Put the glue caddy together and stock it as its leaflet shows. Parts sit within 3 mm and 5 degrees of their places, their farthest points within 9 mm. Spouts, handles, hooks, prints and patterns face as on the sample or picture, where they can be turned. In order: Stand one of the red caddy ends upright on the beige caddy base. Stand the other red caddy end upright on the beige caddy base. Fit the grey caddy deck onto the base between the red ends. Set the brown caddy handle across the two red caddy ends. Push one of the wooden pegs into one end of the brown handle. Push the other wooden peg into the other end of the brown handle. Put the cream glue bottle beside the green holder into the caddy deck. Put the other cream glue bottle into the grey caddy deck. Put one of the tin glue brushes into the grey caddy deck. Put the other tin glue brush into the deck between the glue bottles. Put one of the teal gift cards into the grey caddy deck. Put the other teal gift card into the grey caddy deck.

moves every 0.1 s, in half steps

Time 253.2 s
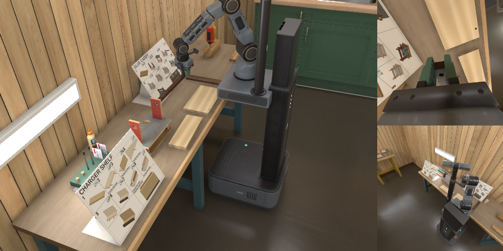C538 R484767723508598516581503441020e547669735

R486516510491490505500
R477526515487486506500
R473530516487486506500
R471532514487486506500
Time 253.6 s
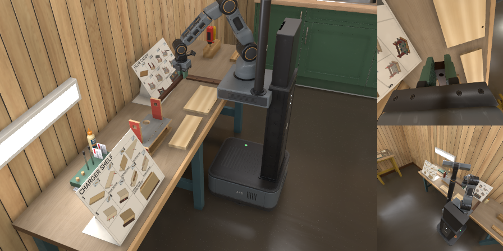C538 R480773726503600509586502449020e544670736

R469532513487486506500
R472530510489488506500
R472526508491488507500
R475518504493490503500
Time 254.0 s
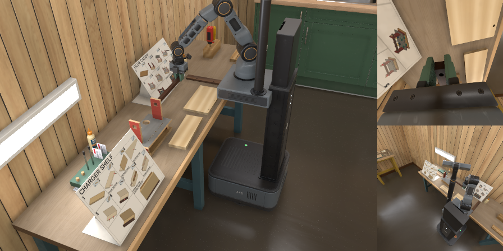C538 R473779728499600501590501457020e539673738

R480512501496494501500
R488504500500498500500
hold
R500500500
hold
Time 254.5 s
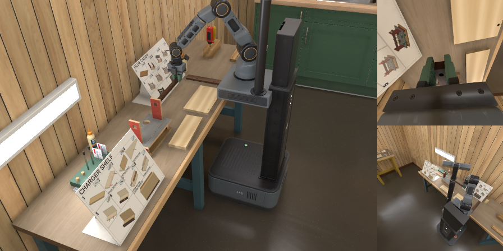C538 R471780728499600500591501459020e536675738

R500500498
R494498489502500498500
R486496475
R480498462
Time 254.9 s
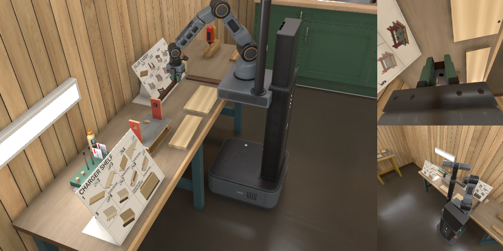C538 R469779724499600501591501459020e535675736

R477500454
R473502443500500500500
R468502434
R467502430
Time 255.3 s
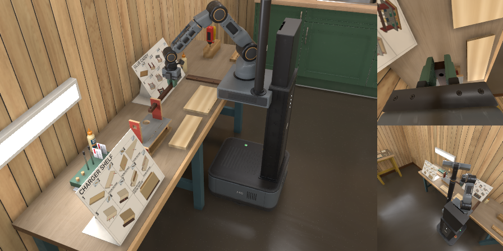C538 R465779713500600501591501459020e531679731

R467502432
R468502434
R468504436
R471504441498500502500
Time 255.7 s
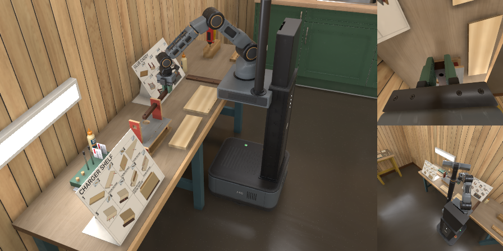C538 R457780697500600501591501459020e526685724

R474504447495500503500
R478504452495500503500
R479504456495500503500
R482502463
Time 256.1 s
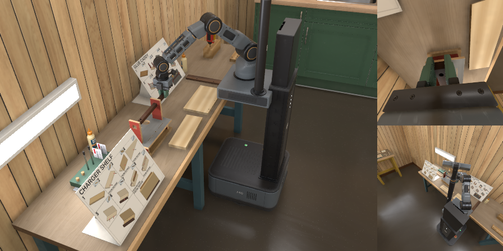C538 R453781687498600499591501459020e522690720

R486500471
R492500485
R497500495
hold
hold
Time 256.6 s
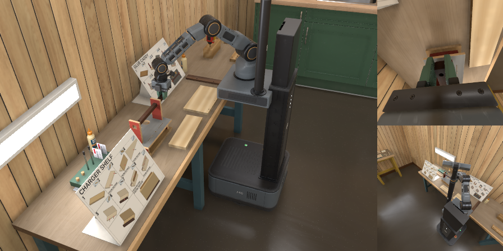C538 R452781684498600499591501460020e521692718

R499500496498502500500
R498500489
R496500485
R494498485
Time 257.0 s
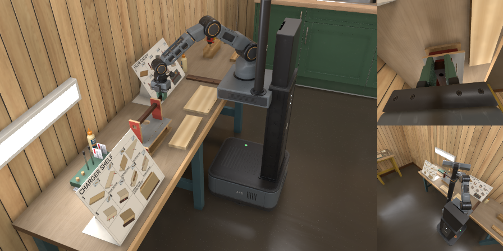C538 R451781682498600498591501459020e521693717

R494498487
R494500489
R494500489
R494500489
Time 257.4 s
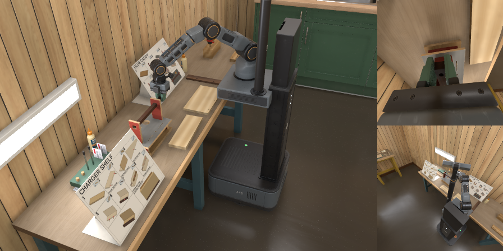C538 R450781680498600498591501458020e520695716

R495500491
hold
hold
hold
R495500491
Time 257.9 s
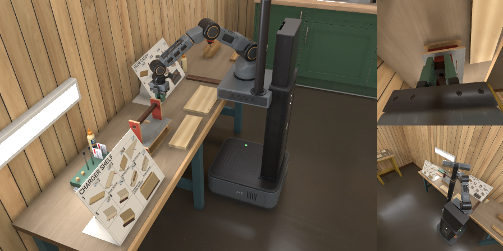C538 R449781679498600498591501459020e519696715

R493500483
R490500476
R490500476
R489500478
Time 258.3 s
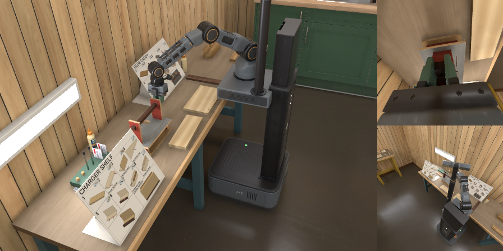C538 R447781674498600498591501458020e518699713

R491500480
hold
R499500496
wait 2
R500500500500500500500
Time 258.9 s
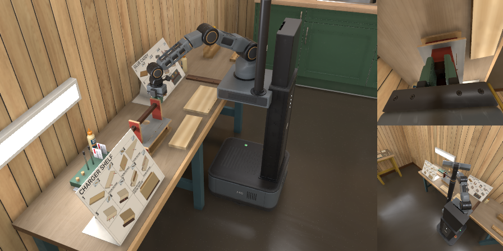C538 R446781672498600498591501458020e517701712

R500500500502500498500
R500502500
R502502502502500498500
R503502507
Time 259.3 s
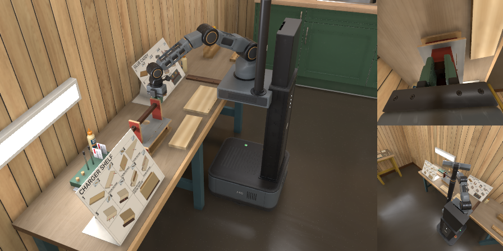C538 R446781672498600499591501458020e517702711

R505502509
R505502509500500500500
R501500504498500500500
R498500498
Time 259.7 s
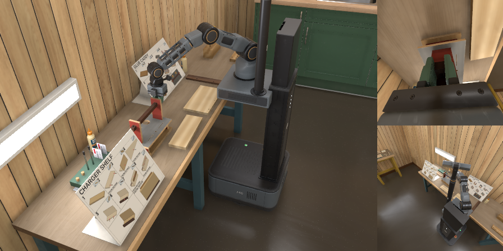C538 R447781673498600498591501458020e517700712

R497500493
hold
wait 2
R500500500500500500513
hold
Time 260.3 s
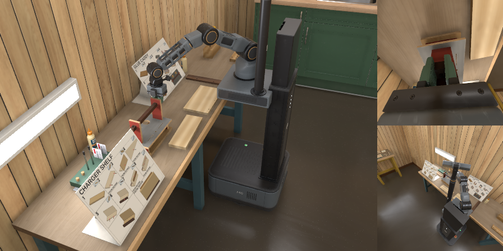C538 R447781673499600498591500458020e517701712

hold
hold
hold
hold
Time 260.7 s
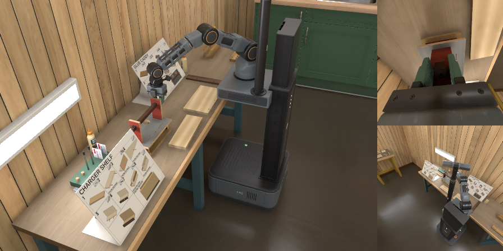C538 R447781673499600498591500458033e517701712

R500492500
R500476500
R500460500
R500452502
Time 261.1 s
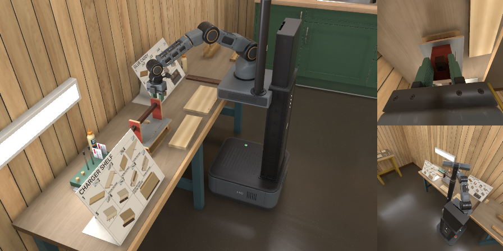C538 R447776672499600498591501458033e518700712

R500454502
R500462500
R500476500
hold
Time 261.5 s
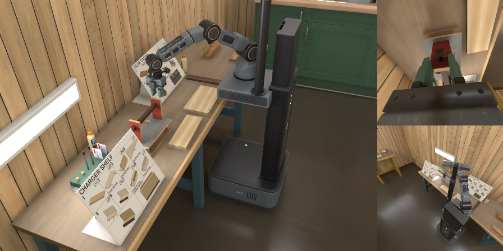C538 R447769673499600498591501458033e519697713

hold
hold
R501498518498506500497
R502494537498514500500
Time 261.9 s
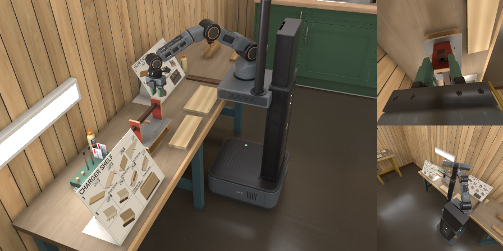C538 R447769675499600497590500456033e520696714

R502496561498522498500
R502502575500528498500
R500510585500532498500
R501514589500532498500
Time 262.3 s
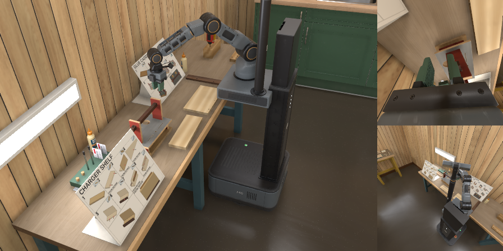C538 R447770691499600497579499438030e521691721

R503520592500534498500
R503522594502534498500
R503522594502534500500
R503522592502534500500
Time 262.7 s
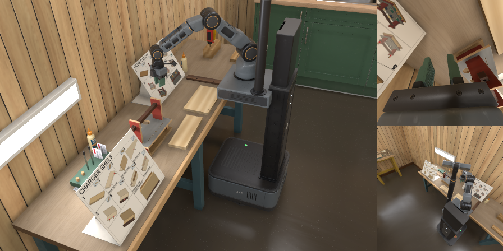C538 R447774711499600498561499421030e522687729

R505522590500534500500
R506522586500532500500
R504520576502528500500
R502514561502524502500
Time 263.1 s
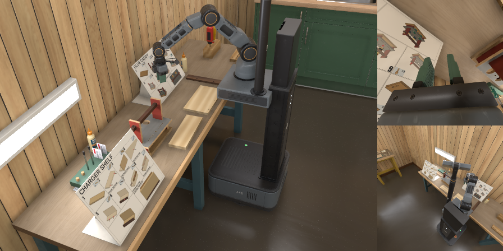C538 R448779728498600498542499409030e522686737

R503510545502518502500
R503508531500512500500
R501504516
hold
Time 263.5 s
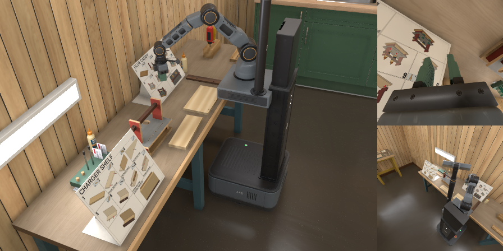C538 R448780734498600498535499406030e522686740

hold
hold
B500500502
B499500506
B497500513
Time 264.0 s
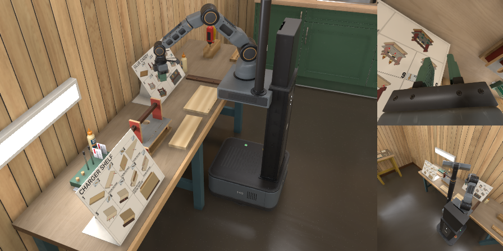C538 R448780732498600498536499407030e522686740

B495500520
R502500498 B494500527
B493500533
R500500498 B491500539
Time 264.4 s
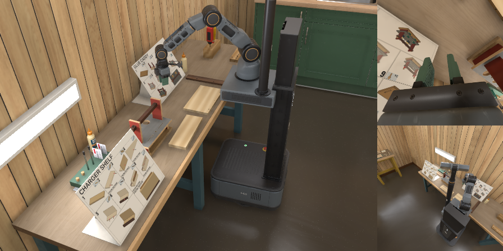C538 R452780719498600498544499410030e524686734

B490500545
B489499551
B488499556
B486499560
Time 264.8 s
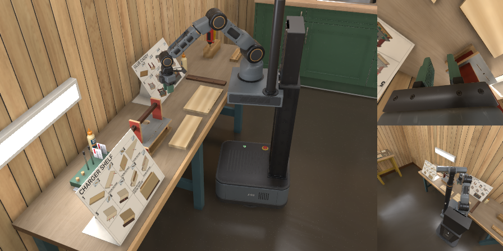C538 R461780697499600498557499418030e530686722

B485499564
B484499570
R501500498 B483499574
B483499577
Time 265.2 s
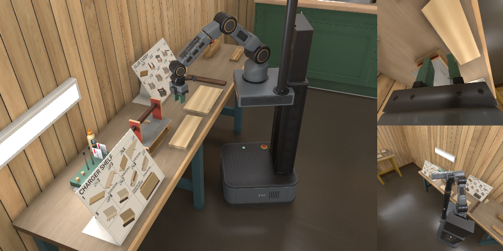C538 R479780669499600498573499431030e540686709

B482499580
B481498584
B481498586
B481498587
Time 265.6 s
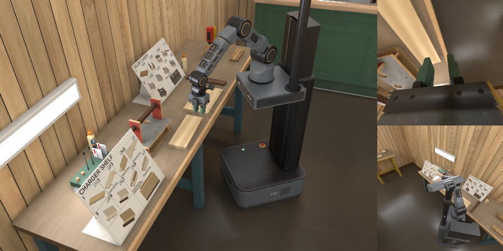C538 R507780641500600497587499451030e556686695

B480498586
B480498587
B480498587
B480498587
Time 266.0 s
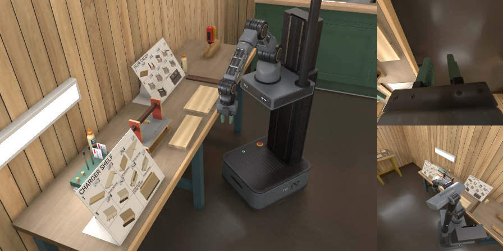C538 R542780620500600497597499475030e576686685

B481498585
B481498584
B482498582
B482498579
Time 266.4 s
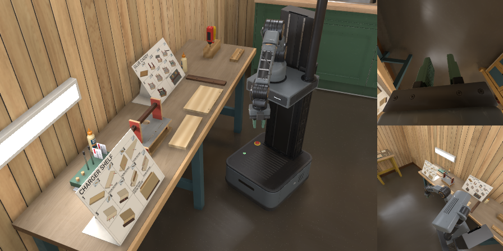C538 R580780610501600498600499500030e597686681

B483498576
B483498572
B484498568
B485499564
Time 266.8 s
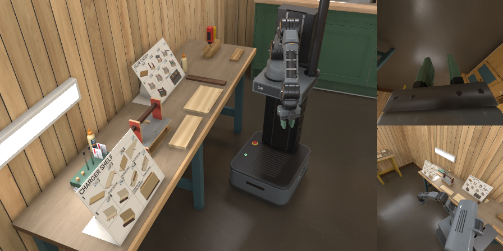C538 R614780609501600498598499521030e616686682

B487499560
R498500500 B488499555
B489499551
B490499544
